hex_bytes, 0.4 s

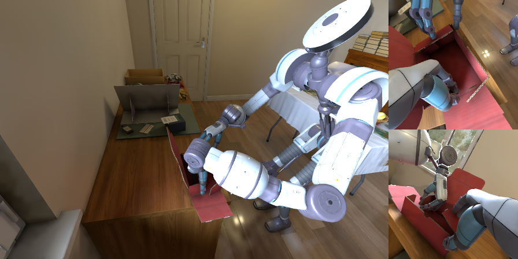R 86 634 736, -31 88 -35, -72 -46 -51, 75, tips 21 11 153, 30 109 154, 6 104 154. L 56 702 546, 17 92 -36, 26 -39 -88, 0, tips 25 -46 152, 32 -65 154, 6 -65 151. Base. Camera 726, 2 56 83, 100 -4 0

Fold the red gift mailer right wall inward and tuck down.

8167D1886A2783C7AD8128158808007FF7C17FF7FF7D97FF800800800800800800FFF800800800800800800800800800800800800
